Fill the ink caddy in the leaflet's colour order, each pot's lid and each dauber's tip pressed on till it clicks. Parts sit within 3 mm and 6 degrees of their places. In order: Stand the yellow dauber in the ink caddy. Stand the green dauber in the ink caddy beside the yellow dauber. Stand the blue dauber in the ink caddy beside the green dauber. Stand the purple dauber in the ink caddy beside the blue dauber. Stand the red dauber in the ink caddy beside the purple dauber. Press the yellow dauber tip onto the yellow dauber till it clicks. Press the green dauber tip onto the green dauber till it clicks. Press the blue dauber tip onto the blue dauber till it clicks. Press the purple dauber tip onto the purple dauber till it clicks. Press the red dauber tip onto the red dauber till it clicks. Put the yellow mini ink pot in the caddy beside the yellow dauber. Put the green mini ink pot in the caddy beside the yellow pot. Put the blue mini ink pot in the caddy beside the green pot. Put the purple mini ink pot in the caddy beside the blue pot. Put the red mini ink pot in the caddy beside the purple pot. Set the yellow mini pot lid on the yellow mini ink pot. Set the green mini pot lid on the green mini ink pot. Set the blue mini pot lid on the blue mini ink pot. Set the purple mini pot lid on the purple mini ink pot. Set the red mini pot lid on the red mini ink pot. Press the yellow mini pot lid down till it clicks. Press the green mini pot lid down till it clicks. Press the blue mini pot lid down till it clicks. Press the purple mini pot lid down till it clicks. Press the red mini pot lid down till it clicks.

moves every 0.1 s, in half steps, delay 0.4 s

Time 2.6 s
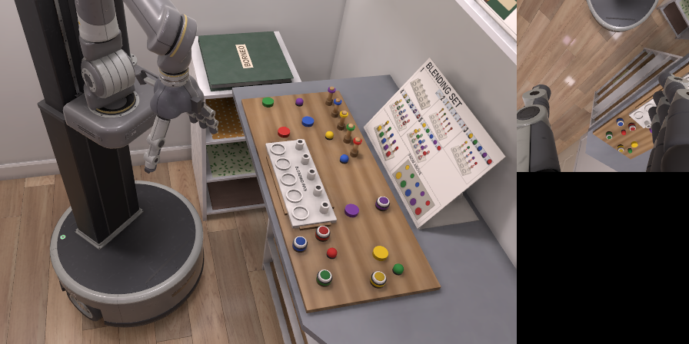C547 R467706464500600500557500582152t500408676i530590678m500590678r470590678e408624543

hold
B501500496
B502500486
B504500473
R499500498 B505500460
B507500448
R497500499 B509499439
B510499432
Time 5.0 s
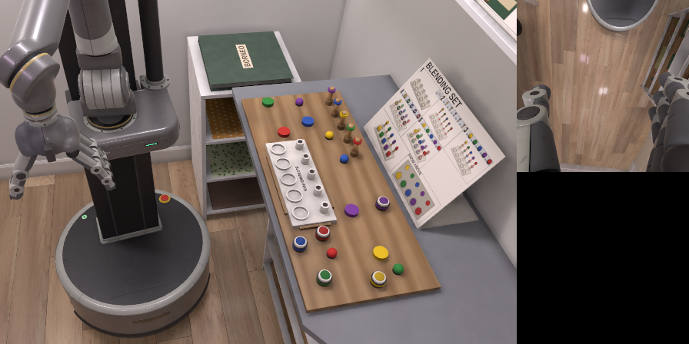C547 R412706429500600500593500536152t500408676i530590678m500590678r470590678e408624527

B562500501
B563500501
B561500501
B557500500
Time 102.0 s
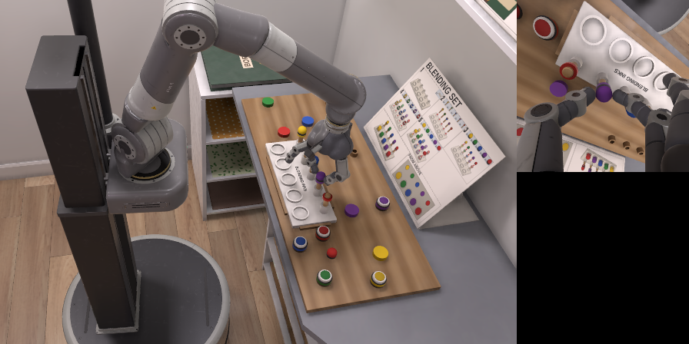C547 R558749486497600503431496573025t500476674i530595676m500525677r470603673e475631470

R511484418500486500500t500497501i500513491r500510492
R511500408500484500500i500511491r500506495
R511512408500482500500r500504497
R511520409498482501500i500505496
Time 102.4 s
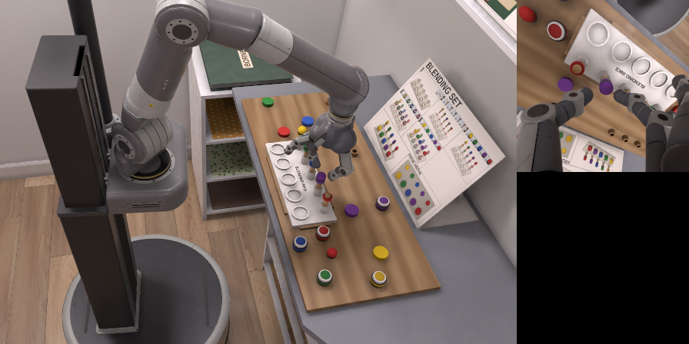C547 R559740483498600503430496571031t500472675i530608669m500527677r470613666e471629471

R513528413498484501500
R509534421500486500500e519522445
R508536428500488500500e510530423
R507540437499490498500e507534420
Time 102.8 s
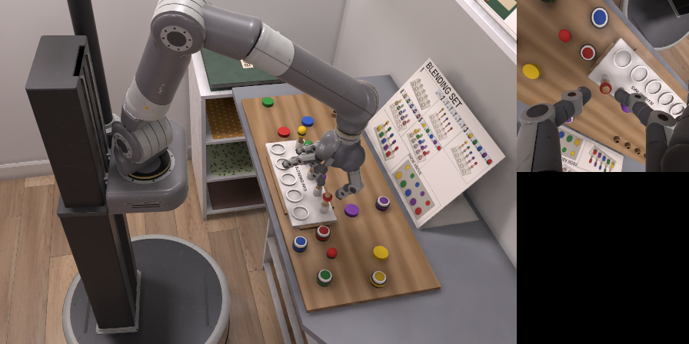C547 R561739464497600503421496562035t500470676i530622659m500528678r470624657e472630466

R505548448499490498500e509534432
R505544468e512526454
R503534486498498501500e510516477
R501520497e508508493
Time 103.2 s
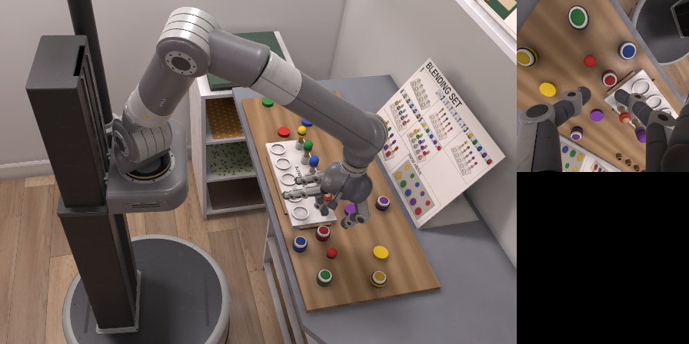C547 R563746446496600503415495552035t500470676i530625657m500528678r470625657e477636453

hold
R498502501
hold
hold
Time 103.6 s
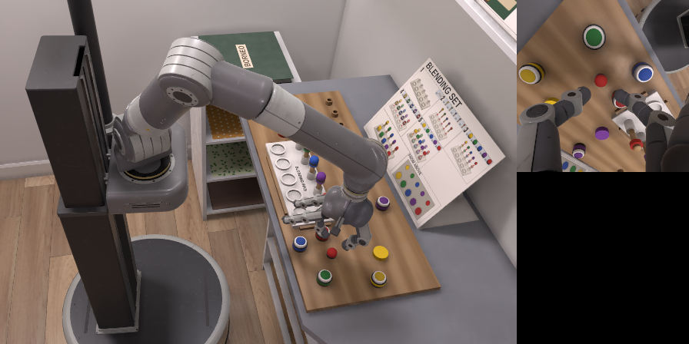C547 R564756438496600502412496548035t500470676i530625657m500528678r470625657e479642442

R502518499
R504548499
R504556500
R501540502
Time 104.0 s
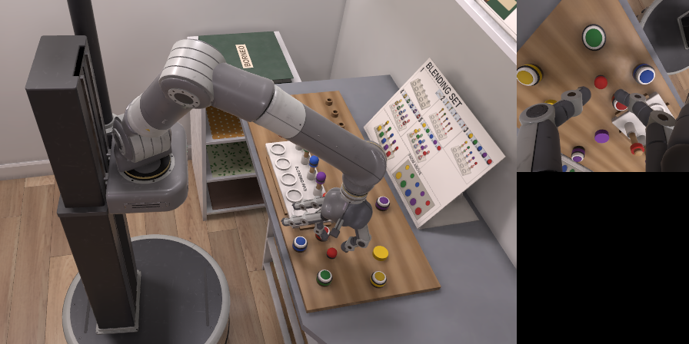C547 R564757438496600502412496548035t500470676i530625657m500528678r470625657e479642442

R498518501
hold
hold
R500500500
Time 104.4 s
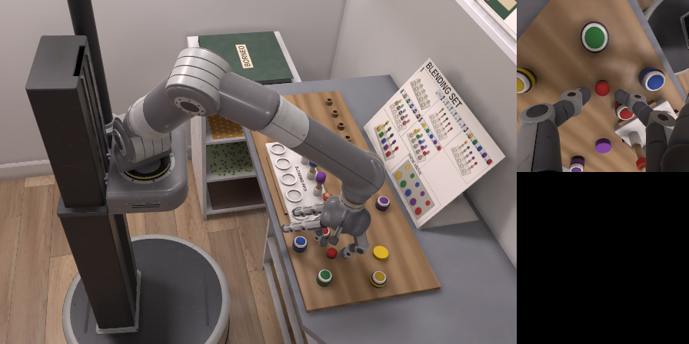C547 R565765438496600502412495548035t500470676i530625657m500528678r470625657e483645439

Rt500501500m500499500
R500502500t500505500m500495500
R500504500
R500504500m500495500
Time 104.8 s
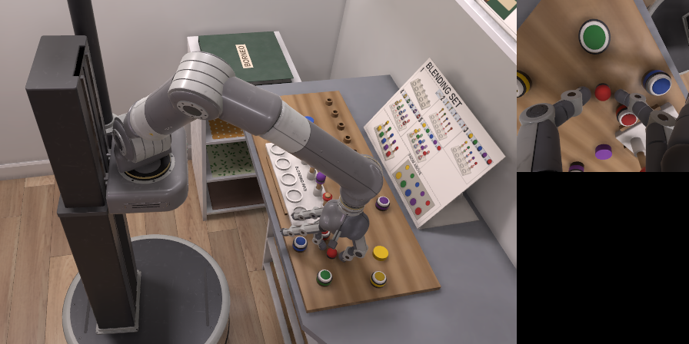C547 R565767438496600502412496548035t500470676i530625657m500528678r470625657e483646439

Rt500505500m500495500
Rt500504500m500495500
Rt500504500m500495500
Rt500501500m500496499
Rt500505498i500497503m500491496r500497502
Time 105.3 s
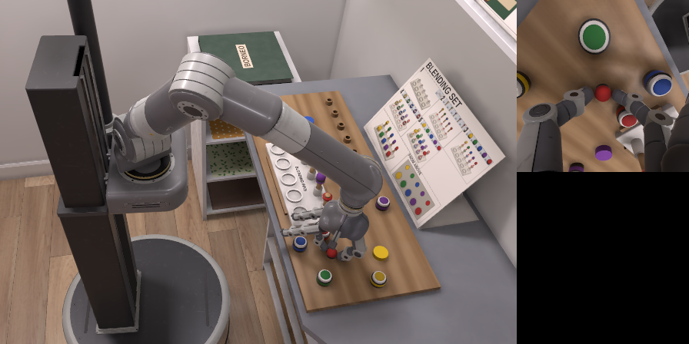C547 R565768438496600502412496548026t500474676i530625657m500524678r470625657e484646438

Rt500509497i500493506m500486494r500493506
Rt500509496i500491508r500492507
R500494500t500510496i500492507m500486495r500492506
R500484500i500492506r500492506
R499470503t500510497i500492506r500492506
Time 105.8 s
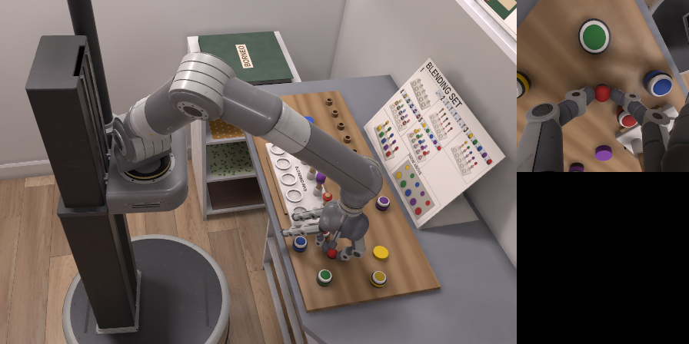C547 R565768438496600502412496548021t500476676i530624658m500520678r470623659e484646438

R498456505i500494504r500492505
R499440513i500494504r500492505
R498428527i500497502r500496503
R497426542i500496502r500495503
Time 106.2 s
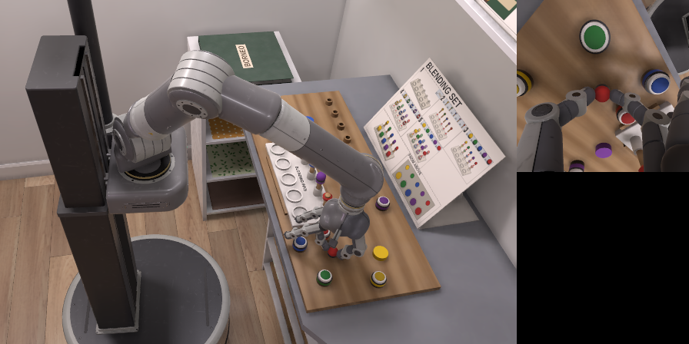C547 R565765438496600502412496548020t500477675i530613667m500520677r470613666e483646439

R496432555
R494444567r500501499
R493454576i500496502
R493468580i500495502
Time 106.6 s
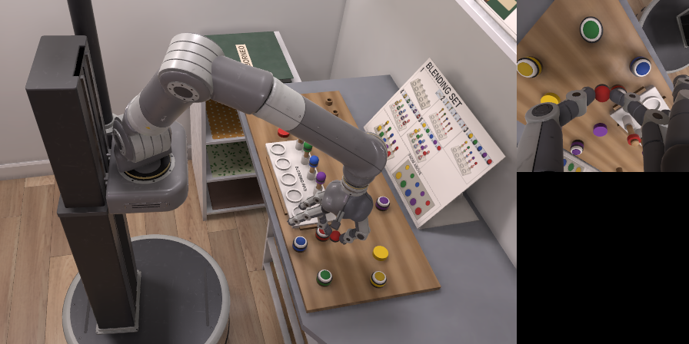C547 R564752442497600502412496548020t500477676i530607671m500520677r470607671e478640444

R493480580
R494494567i500495502
R496506549i500495502
R498512529502500499500
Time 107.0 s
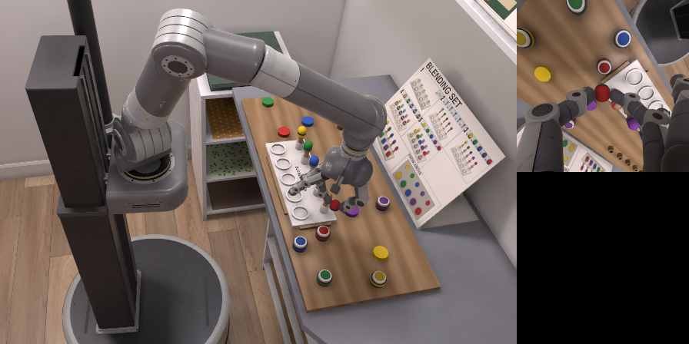C547 R563740458497600501412496548020t500477676i530603673m500520678r470601674e474634454

R500510511
R499506503
hold
hold
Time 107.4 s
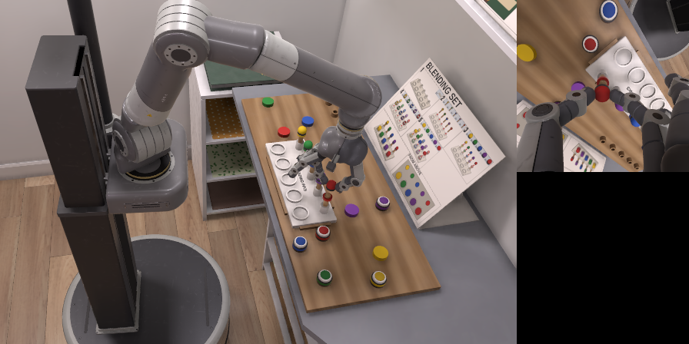C547 R562739471496600501412496548020t500477676i530597675m500520678r470603674e473632459

R499502498
R499516498
R499528498
R499528498
R500522500
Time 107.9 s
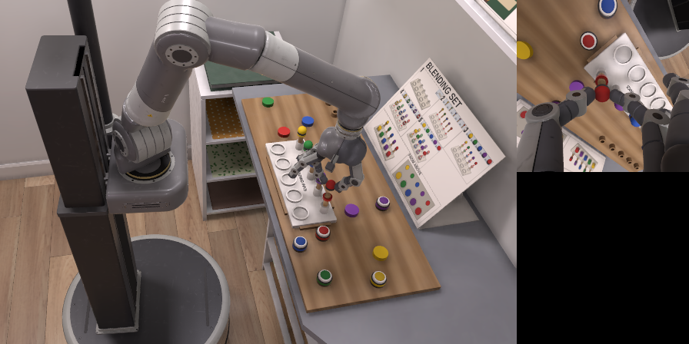C547 R562740472497600502412496548020t500477676i530595676m500520678r470603674e474633459

R498520501
R500516500
R500510500e504504490
hold
